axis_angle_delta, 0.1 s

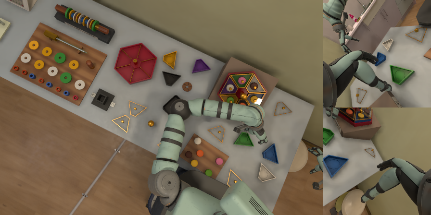R 476 -334 147, -1 0 -100, 92 39 -1, 81, tips 13 -10 103, 18 89 104, 3 90 105. L 467 -57 132, 0 -1 -100, 24 97 -1, 74, tips 13 4 104, 20 -83 105, 6 -83 105. Base. Camera 219 320 1279, 15 5 -99, 45 -89 2

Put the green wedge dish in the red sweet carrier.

right position: 0.0 0.0 0.0; rotation: 0.15 0.99 -0.05 0.1; thumb: 0.0 0.0 0.0
left position: -0.9 0.6 -0.5; rotation: 0.00 0.00 -1.00 14.5; gripper: 7.4; thumb: 0.0 0.0 0.0; index: 0.0 0.0 0.0; middle: 0.0 0.0 -0.1
base: 0.0 0.0 0.0
